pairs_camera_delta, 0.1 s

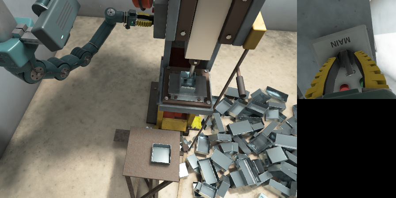R 14 -464 1146, 98 5 17, -5 -85 52, 36. Camera 1109, 1 -55 -84

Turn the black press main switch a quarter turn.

position x=+3 y=+0 z=+1 rotation rx=+0.0 ry=-0.2 rz=-0.2 grip=-1
